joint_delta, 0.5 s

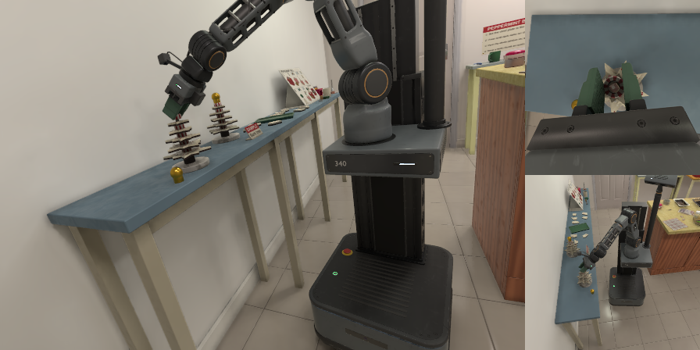R joints 39 15 104 -56 27 -107, 444 -402 1027, 28 -71 -65, -93 -37 0, 25. Torso joints 424. Base. Camera 896 237 1042, -73 -60 -32, -57 80 -20

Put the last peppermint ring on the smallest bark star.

R500504505485495517520 B500500500
